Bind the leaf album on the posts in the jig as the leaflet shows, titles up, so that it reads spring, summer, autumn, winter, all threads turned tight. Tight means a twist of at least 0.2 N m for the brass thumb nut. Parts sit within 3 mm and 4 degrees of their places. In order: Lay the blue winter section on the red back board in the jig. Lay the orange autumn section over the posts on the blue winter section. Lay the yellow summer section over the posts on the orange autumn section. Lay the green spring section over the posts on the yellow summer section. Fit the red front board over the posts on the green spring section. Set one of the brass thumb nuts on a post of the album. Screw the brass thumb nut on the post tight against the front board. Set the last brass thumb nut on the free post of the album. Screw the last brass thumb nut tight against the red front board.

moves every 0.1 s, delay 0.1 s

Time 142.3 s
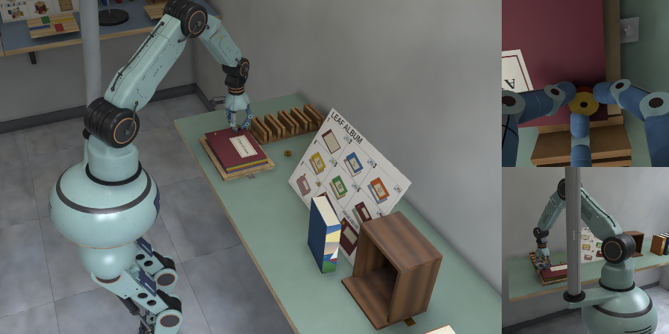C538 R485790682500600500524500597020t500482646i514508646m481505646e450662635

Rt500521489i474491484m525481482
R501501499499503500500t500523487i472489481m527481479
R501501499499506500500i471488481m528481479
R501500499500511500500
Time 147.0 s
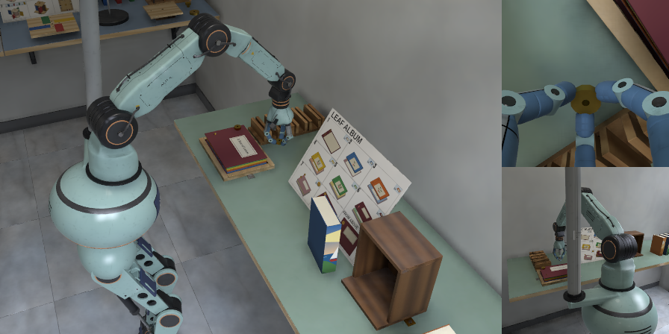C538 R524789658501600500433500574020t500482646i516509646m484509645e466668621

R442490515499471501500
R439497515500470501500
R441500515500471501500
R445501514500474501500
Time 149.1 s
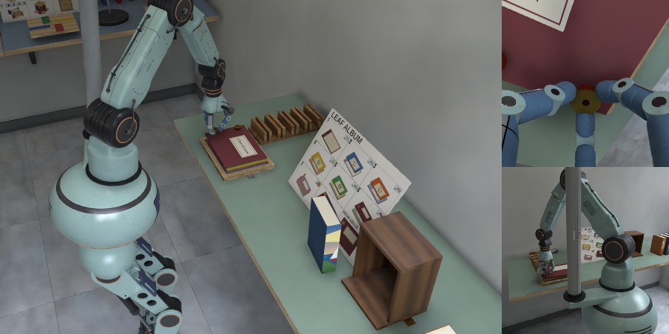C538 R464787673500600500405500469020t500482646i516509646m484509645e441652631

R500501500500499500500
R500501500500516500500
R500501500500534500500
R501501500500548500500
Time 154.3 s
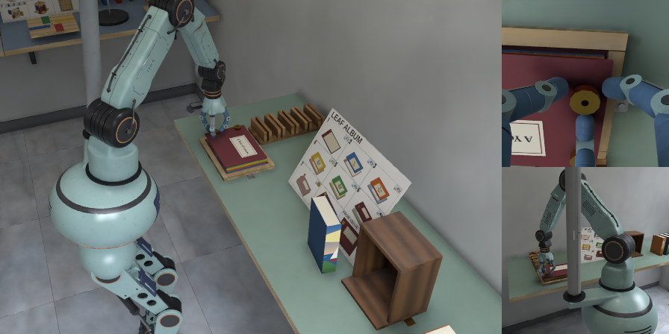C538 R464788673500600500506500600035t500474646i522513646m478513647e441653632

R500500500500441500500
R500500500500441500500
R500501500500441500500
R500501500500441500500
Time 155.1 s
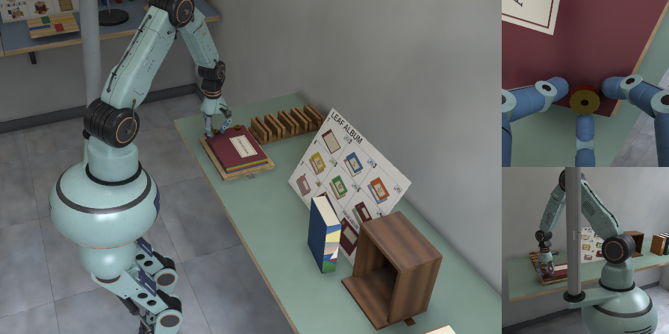C538 R464789673500600500404500473035t500474646i522513646m478513647e441653632

R500502499500445499500
R500502499500466499500
R500501500500488500500
hold
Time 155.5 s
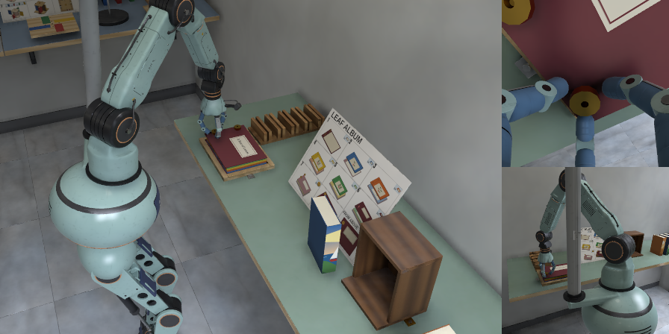C538 R464789673501600500439500421035t500474646i522513646m478513647e441653632

hold
R500500500500501500500t500505500i496498500m505497500
R500500500500502500500
R500500500500506500500i496498500m505497500
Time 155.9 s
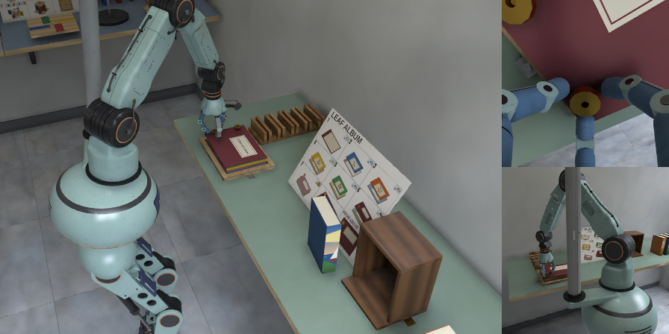C538 R464789673500600500439500421033t500476646i521512646m479512647e441653632

R500500500500513500500t500505500i496498500m505497499
R500500500500531500500i496498500m505497499
R500500500500549500500t500499500i496497500m501500500
R500500500500557500500t500504498i494497497m506495497
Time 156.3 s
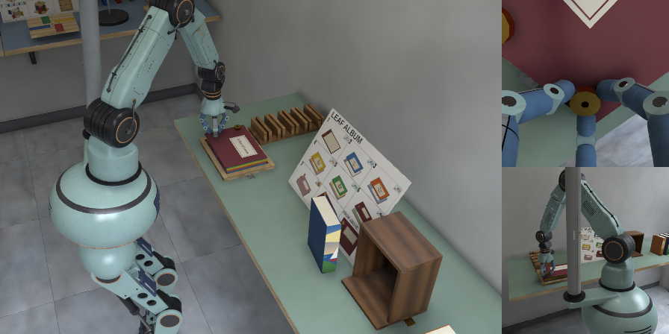C538 R464789673500600500421500439023t500481647i517510647m484510647e441653632

R500500500500559500500t500510495i488494493m513491493
R501500500500559500500t500515493i484491490m518487489
R501500500500559501500i485492491m517487489
R500500500500559501500
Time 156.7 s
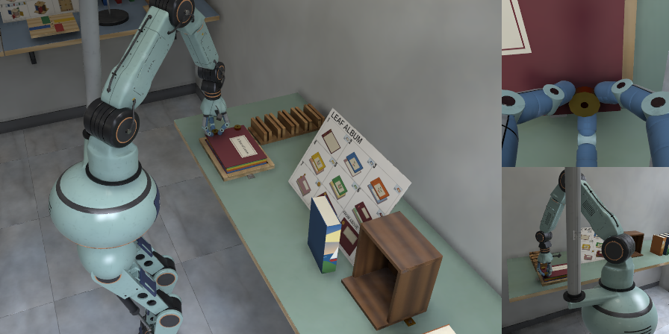C538 R464789673500600500405500532020t500481646i515509646m486510646e441653632

R500500500500559500500m515486490
R500500499500560500500
R500499499500560500500
R500500499500559501500
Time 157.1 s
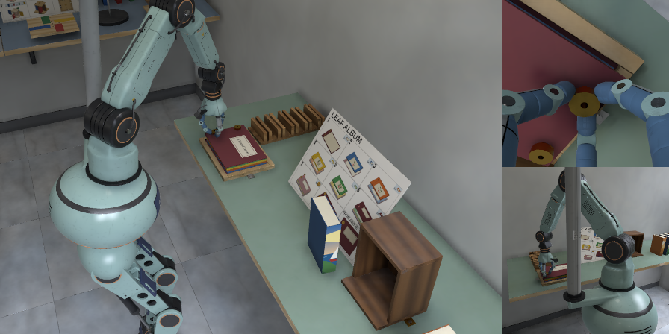C538 R464789673500600500455500589020t500481646i515509646m485510646e441653632

R500500499500559501500
R500499499500559500500
R500500500500558500500
R500500500500559501500i486491492m515485490
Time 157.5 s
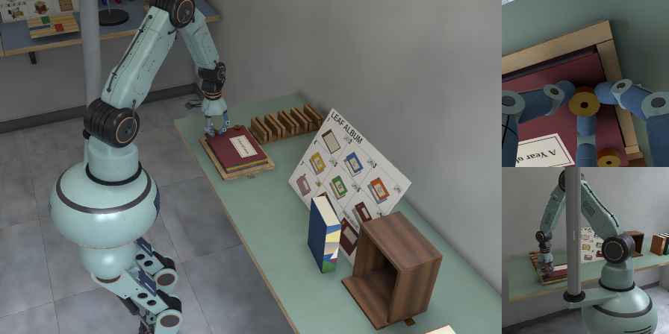C538 R464789673500600500541500591020t500481646i515509646m485510646e441653632

R500500499500559501500
R499500500500559500500
R499500500500560500500
R499500500500559500500
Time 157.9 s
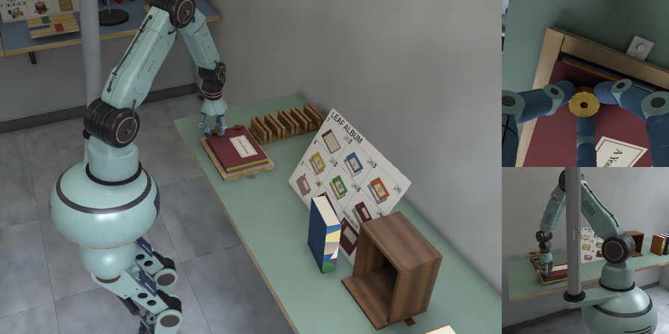C538 R464789673500600500597500525020t500481646i515509646m485510646e442653632

R499500500500559500500m514484489
R499500500500559500500
R499500501501559500500
R499500501501559500500
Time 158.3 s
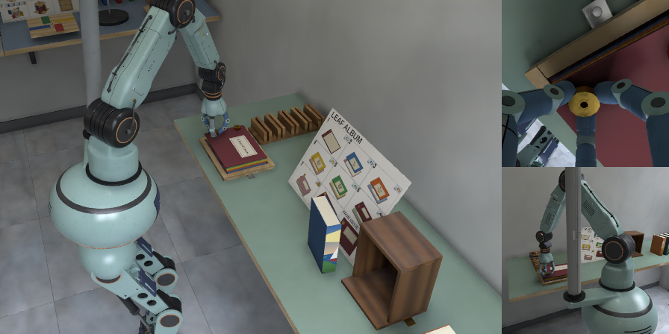C538 R464790673500600500573500432020t500481646i515509646m485509646e442653632

R500500501500559500500
R500500501500559500500
R500500501500555500500
R500500501500535500500
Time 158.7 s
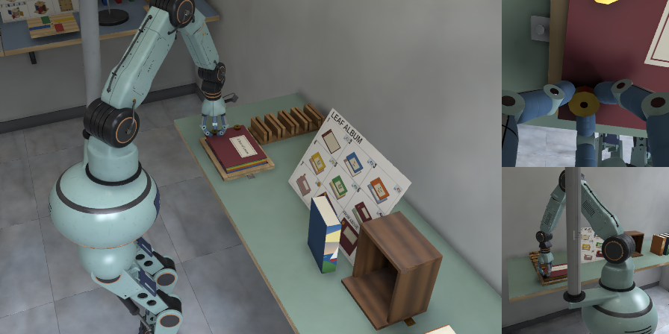C538 R464790673500600500494500400020t500481646i515509646m485509646e442653632

Ri487492493m514484490
hold
hold
R501498501500494500500t500507497i493496497m507492496
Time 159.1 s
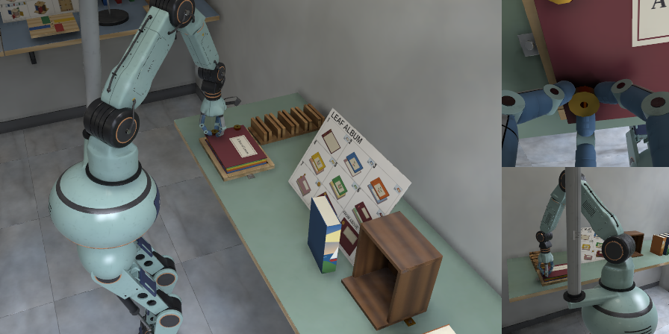C538 R464790673500600500473500404020t500481646i515509646m485509646e441653632

R501497501500485500500t500499500i499500500m501500500
R500497501500467499500t500498500i502501500m499501500
R499498500500450499500t500496500i504501500m498503500
R500499500500443500500t500496500i504500499m497503499
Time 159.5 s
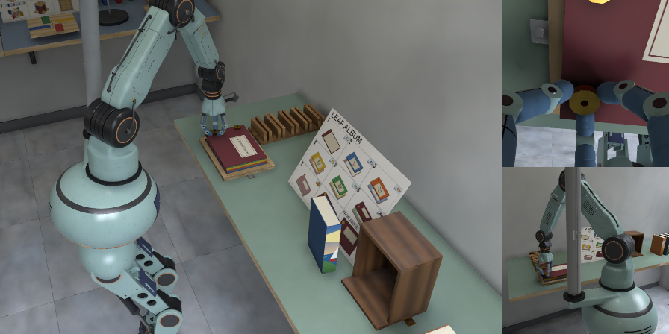C538 R464789673501600500509500400024t500479646i516512646m483510647e441653632

R500500500500441501500
R500500500500442500500i503501500m497502500
R500500500500442500500m497501500
R500500500500441500500t500499500i502501501
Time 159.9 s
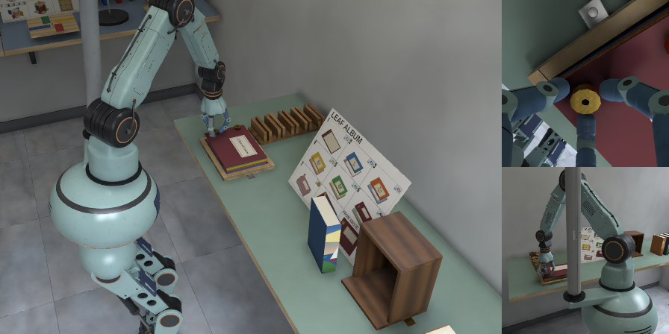C538 R464789673500600500576500435031t500475646i519511646m480512646e441653632

R500500500500441500500
R500500500500441500500
R500500500500441500500i501500500
R500500500500441500500
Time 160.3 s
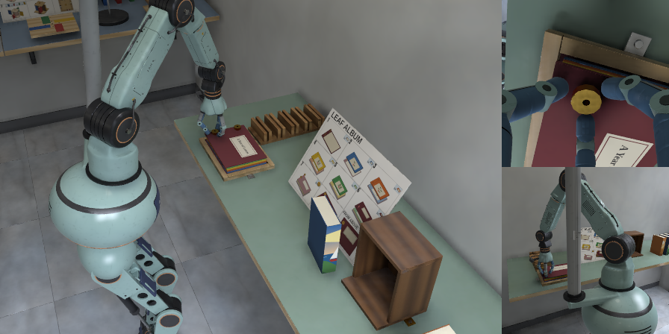C538 R464789673500600500598500518034t500475646i521512647m478513646e441653632

R500500500500440500500
R500500500500440500500
R500500500500442500500
R500500500500441500500
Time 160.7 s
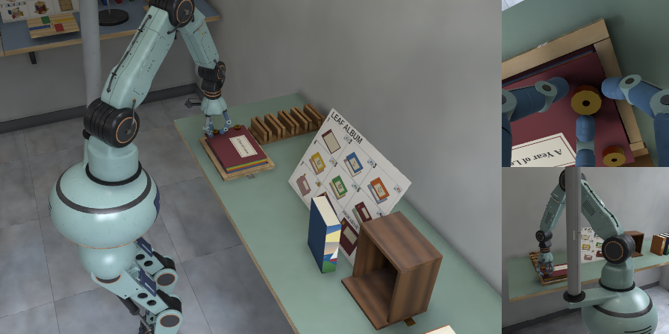C538 R464789673500600500547500588034t500475646i522512646m478513646e441653632

R500500500500441500500
R500500500500441500500
R500500500500441500500
R500500500500441499500
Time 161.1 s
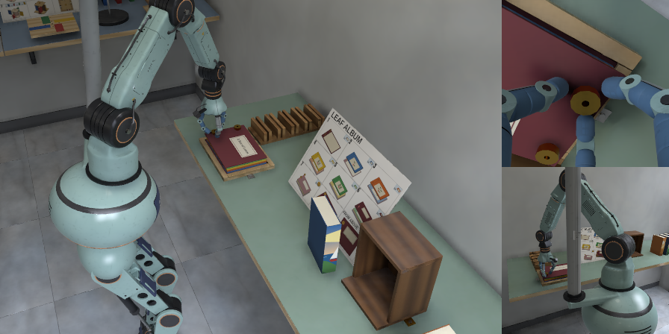C538 R464789673500600500451500587034t500475646i522512646m478513646e441653632

R500500500500441499500
R500500500500442500500
R500500500500441500500
R500500500500442500500
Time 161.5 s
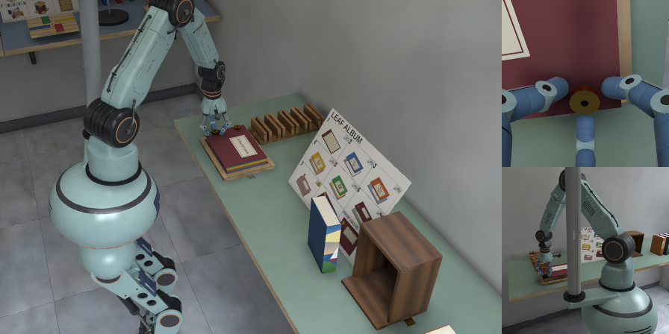C538 R464789673500600500404500528034t500475646i522512646m478513646e441653632

R500500500500442500500
R500501500500441500500
R500503500500445499500
R500502500500466499500
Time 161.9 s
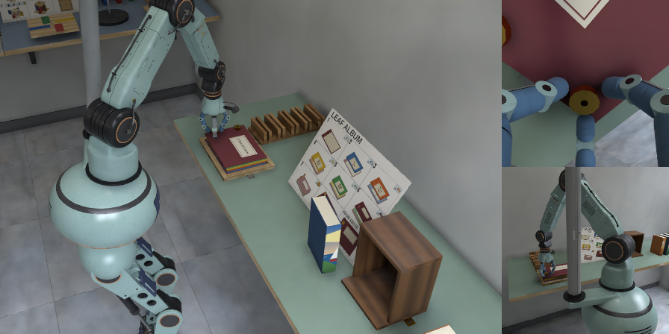C538 R464789673500600500424500435034t500475646i522512646m478513646e441653632

R500501500500488500500
R500500500
hold
Rt500505500i496498500m503498500
R500500500500501500500
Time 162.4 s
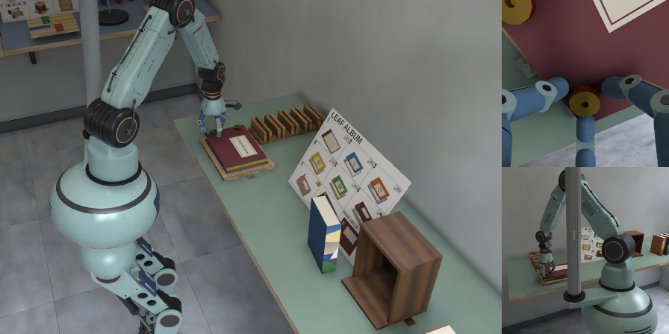C538 R464789673500600500439500421034t500475646i522512646m478513646e441653632

R500500500500503500500t500505500i496498500m503498500
R500500500500507500500t500505500i496498500m503498500
R500500500500513500500t500499500i496498500m503498500
R500500499500531500500t500499500i498499500m504498500
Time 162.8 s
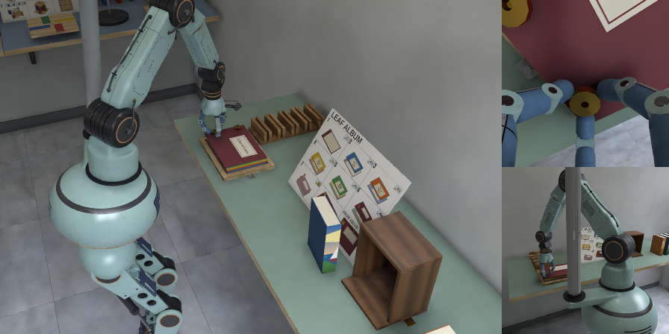C538 R464789673500600500435500424025t500480647i518510647m482511646e441653632

R499500500500549500500i500501500
R500500501500557500500t500505498i495498498m504498498
R500501500500558500500t500511496i489494494m509493494
R500501499500559500500t500515493i482490490m515490490
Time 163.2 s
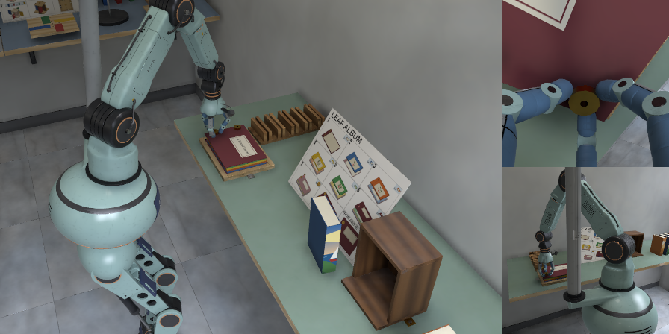C538 R464789673500600500406500467024t500479647i517510647m484511647e441653632

R500500500500559500500t500514494i482491490m516489491
R500500500500559501500i483492491
R500500500500559501500i483493491
R500500500500559500500
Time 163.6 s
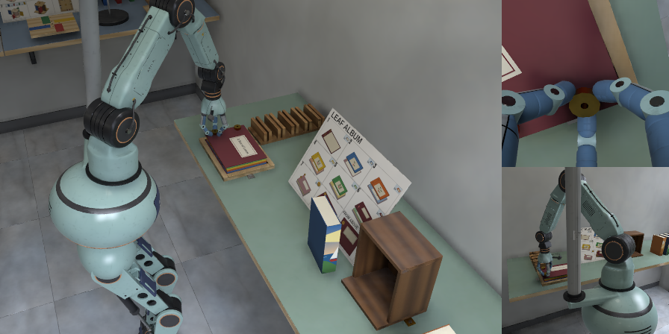C538 R464790673500600500421500562020t500482646i515507646m485511646e441653632

R500500500500559500500i482493491
R500500500500559500500
R500500500500559500500
R500500500500559500500
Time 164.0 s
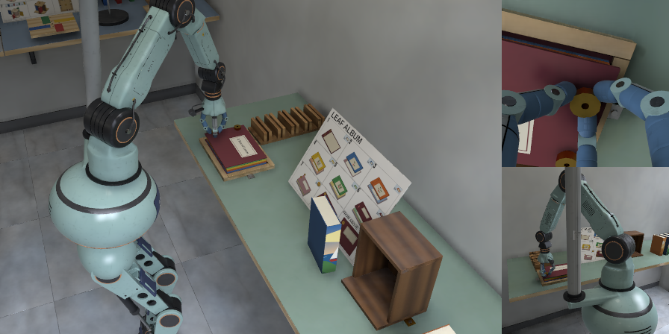C538 R464790673500600500499500600020t500482646i515508646m485511646e441653632

R500500499500559500500
R500500499500559500500
R500500499500559500500i481494490m515487490
R500500499500559501500
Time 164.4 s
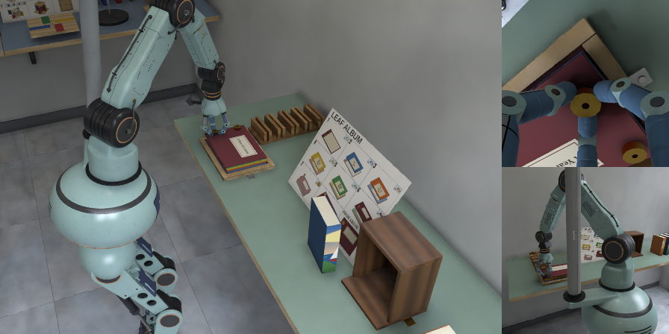C538 R464790673500600500569500572020t500482646i516508646m485511646e441653632

R500500499500559501500
R500500499500558500500
R500500499500559500500
R500500499500559500500
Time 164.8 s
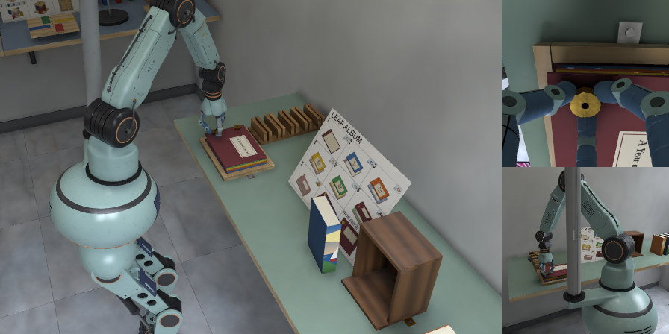C538 R464790673500600500598500480020t500482646i515508646m485511646e442653632

R500500499500559500500
R499500499500559500500
R499500499500558500500i481495490m515489491
R499500499500559500500
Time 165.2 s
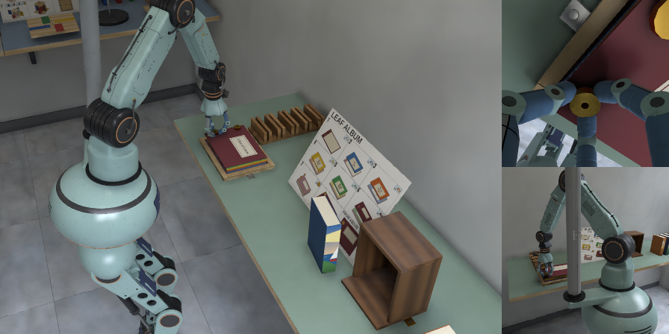C538 R464790673500600501546500411020t500482646i515508646m485510646e442653632

R499500499500555500500
R499500500500534500500
R499500500
hold
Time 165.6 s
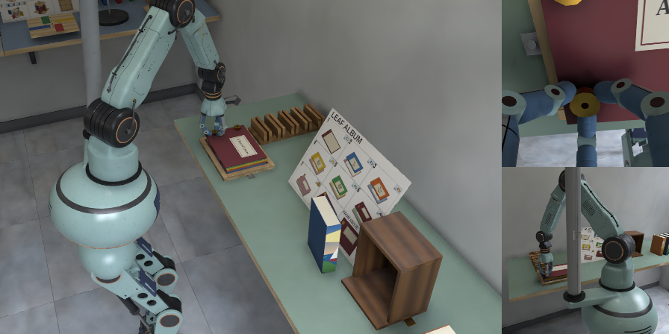C538 R464790673500600500475501403020t500482646i515508646m485511646e441653632

R499500500500500500500
hold
R499500500500499500500t500510496i486495494m511491494
R499498500500494500500t500503499i495499498m504497498
R499497500500485500500t500499500i501501500m499501500
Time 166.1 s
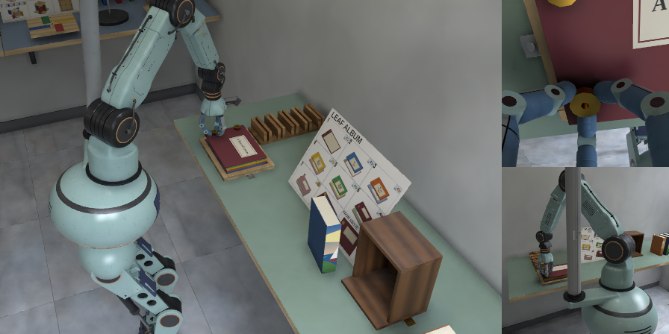C538 R464790673500600500474501404020t500482646i515508646m485511646e441653632

R500497500500467500500t500497500i503501500m498502500
R500498500500450500500t500495500i504502500m497503500
R500499500500443500500
R500500500500441500500i503502500m498501500
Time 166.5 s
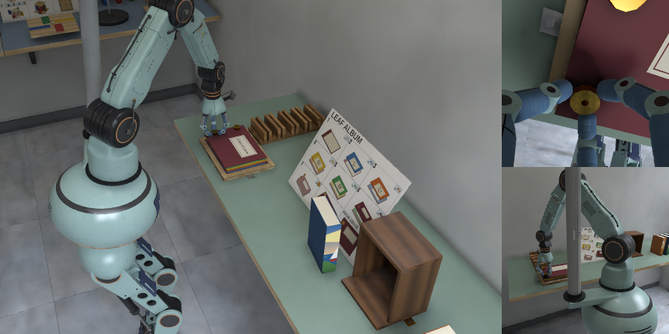C538 R464789673500600500530500405029t500477647i519511646m481513646e441653632

R500500500500441500500i502501500m498500500
R500500500500441500500t500499500i502501500m498499500
R500500500500441500500
R500500500500440500500t500499500
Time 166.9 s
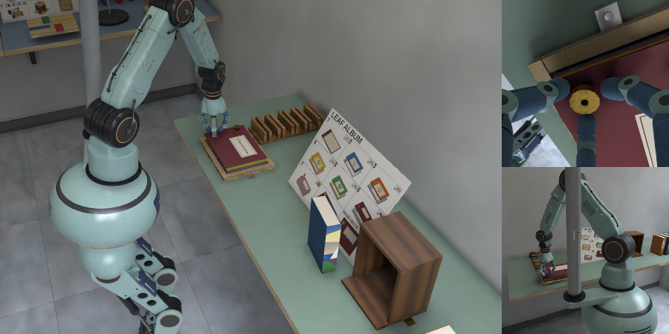C538 R464789673500600500593500464033t500475647i521512646m479513646e441653632

R500500500500441500500
R500500500500441500500
R500500500500441500500
R500500500500441500500
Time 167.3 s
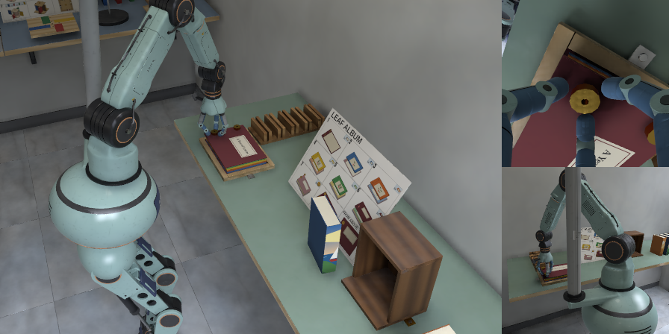C538 R464789673500600500586500550034t500475647i522512646m479513646e441653632

R500500500500441500500
R500500500500442500500
R500500500500441500500
R500500500500441500500
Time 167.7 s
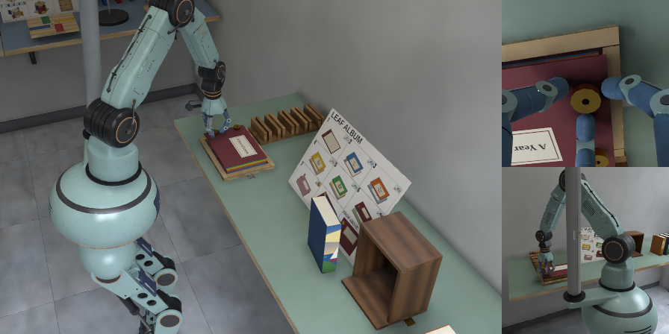C538 R464789673500600500526500597034t500475647i522512646m479513646e441653632

R500500500500441500500
R500500500500442500500
R500500500500441500500
R500500500500441500500
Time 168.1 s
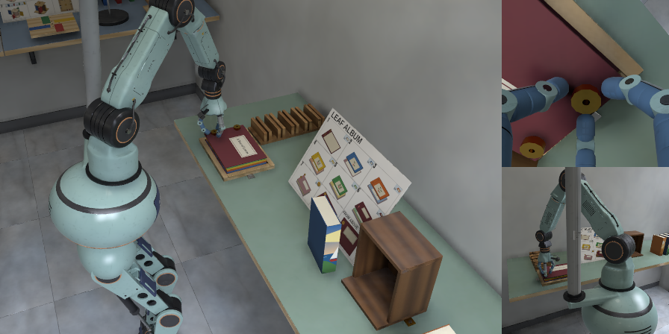C538 R464789673500600499442500581034t500475647i522512646m479513646e441653632

R500500500501441500500
R500500500501441500500
R501500500500442499500
R500500500500441499500
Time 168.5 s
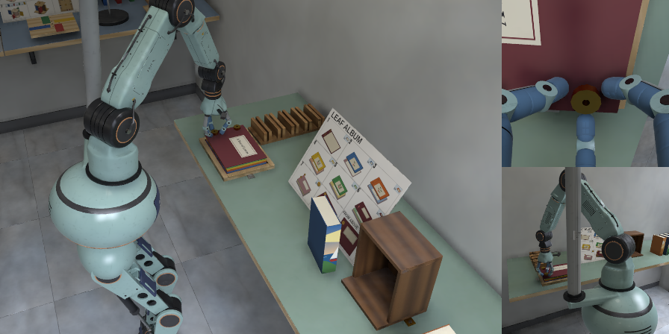C538 R464789673500600500400500494034t500475647i522512646m479513646e441653632

R500501500500441500500
R500502500500445500500
R500502500500466500500
hold
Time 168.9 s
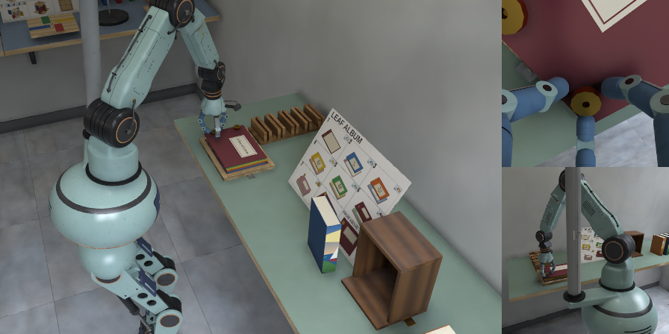C538 R464789673500600500432500427034t500475647i522512646m479513646e441653632

hold
R500500500500500500500
hold
Rt500505500i496498500m504498500
R500500500500501500500
R500500500500503500500t500505500i496498500m504497500
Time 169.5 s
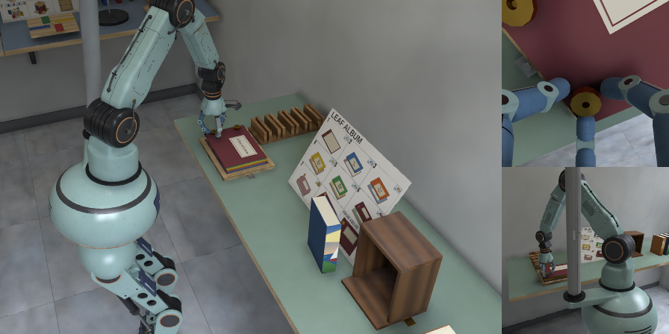C538 R464789673500600500440500420030t500477647i520512647m480512646e441653632

R500500500500506500500t500505500i496498500m504497500
R500500500500513500500t500505500i496498500m499500500
R500500500500531500500t500501500i496497500m499500500
R500500499500549500500t500505498i494497497m507496497
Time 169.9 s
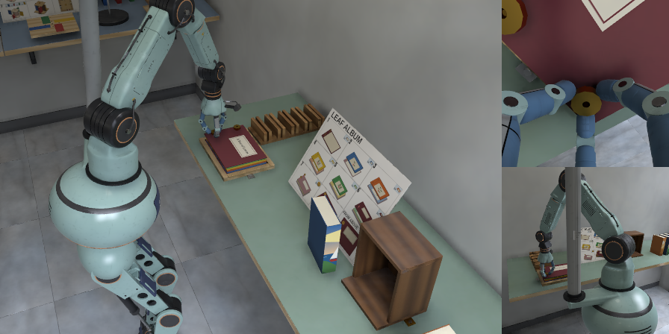C538 R464789673500600500427500432023t500482647i517510647m482511647e441653632

R500500499500557500500t500510495i488494493m513492494
R500500500500559500500t500514492i482492489m518489490
R500500501500560500500i482493490
R500500501500559500500t500513494i482494491
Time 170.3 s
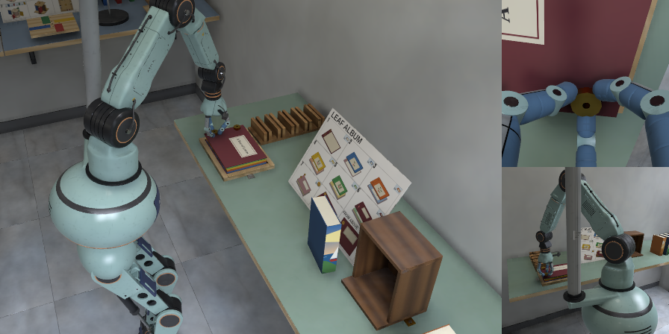C538 R464789673500600500400500510019t500484646i516507646m484511646e441653632

R500499501500559500500i482495491m516488491
R500499501500560500500
R500500501500559500500
R500500501500558500500
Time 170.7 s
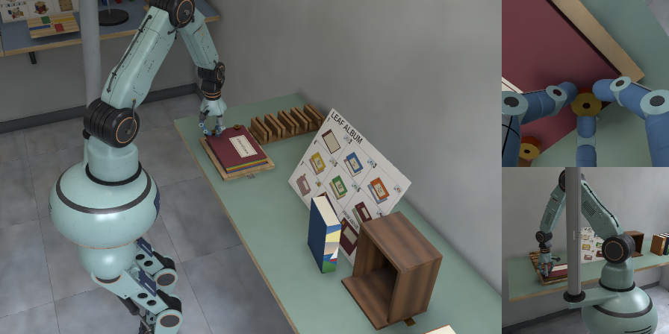C538 R464789673500600500446501584019t500484646i516507646m484510646e441653632

R501499501500559501500
R501499501500559500500i481496491m516488491
R501500501500560500500
R501500500501559500500
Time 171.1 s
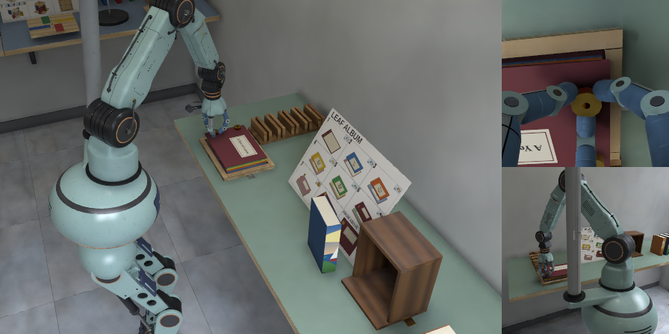C538 R464789673500600499531501595019t500484646i516507646m484510646e441653632

R501500500501559500500
R501500500500559500500
R501500500500559500500
R501500499500560500500
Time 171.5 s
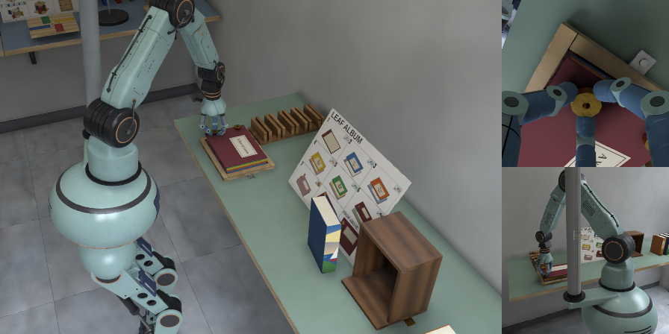C538 R464789673500600500593500536019t500484646i516507646m484510646e441653632

R501500499500559501500t500512494i481496491m516487491
R501500499500558501500
R500500499500559500500
R500500499500559500500
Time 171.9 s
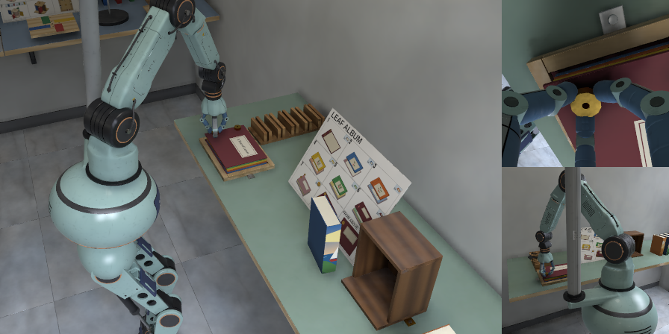C538 R464790674500600500587500450019t500483646i515508646m483510646e442653632

R500500499500559500500
R499500499500559500500
R499500499500559500500
R499500499500555500500
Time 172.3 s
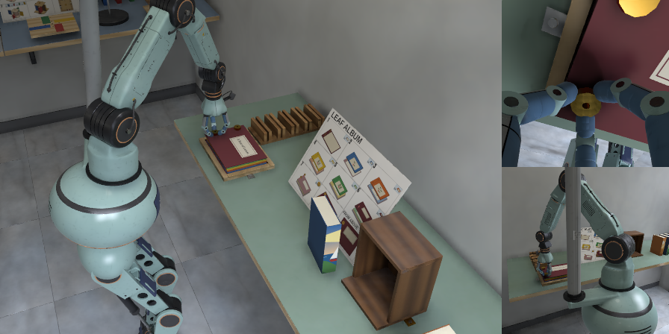C538 R464790673500600500526500403019t500483646i515508646m483510646e442653632

R499500499500535500500i481497491m516487490
R499500499500513500500
hold
hold
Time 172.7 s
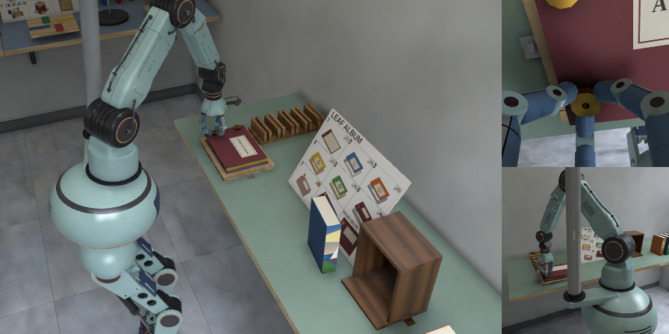C538 R465790673500600500473500404019t500483646i515508646m483509646e442653632

R498498500500493500500t500509495i487496493m513491493
R498497500500484500500t500503499i495499498m504497498
R499497500500467500500t500499500i501500500m500501500
R499497500500450500500t500497500i503501500m498502500
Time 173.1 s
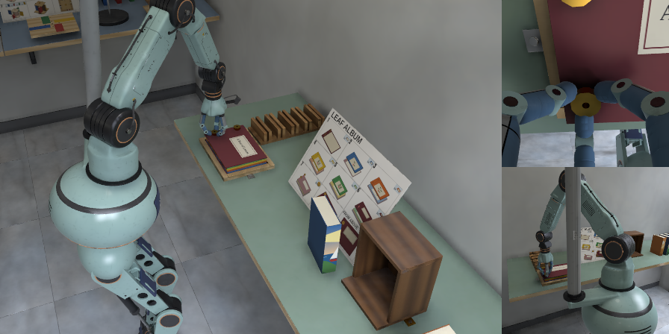C538 R464789673500600500489500401021t500482646i516509646m482509647e441653632

R499498499500442500500t500495500i504502500m497503500
R500500499500441500500t500493500i506503500m495504500
R501500500500441500500t500495500m497502500
R500500500500441500500i503502500m499501500
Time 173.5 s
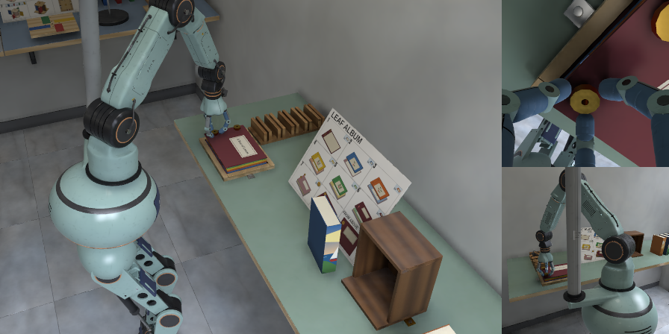C538 R464789673500600500560500420030t500477647i520511646m479512647e441653632

R500500500501441500500i501501500
R500500500501441500500
R500500500500442500500
R500500500500441500500
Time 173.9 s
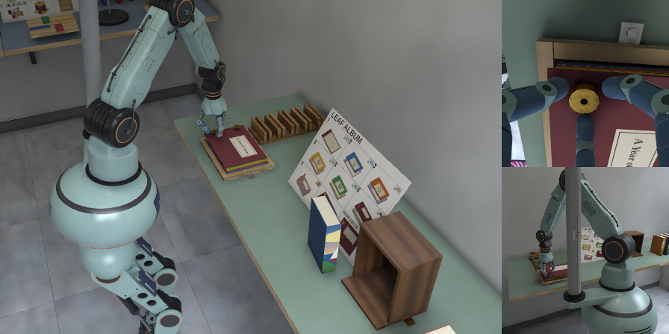C538 R464789673500600501600500496035t500475646i522513646m477513647e441653631

R500500500500441500500
R500500500500441500500
R500500500500441500500
R500500500500441499500
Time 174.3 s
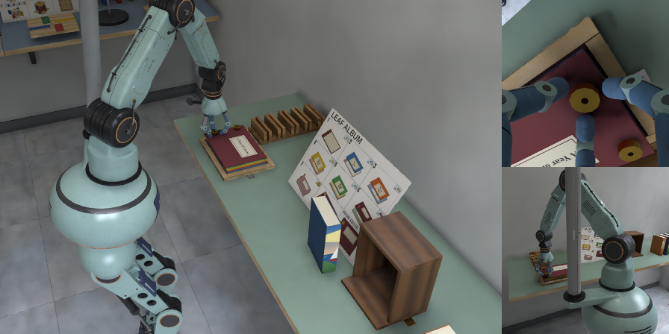C538 R464789673499600500557500582035t500475646i522513646m477513647e441653632

R500500500500441499500
R500500500500441500500
R500500500500441500500
R500500500500441500500
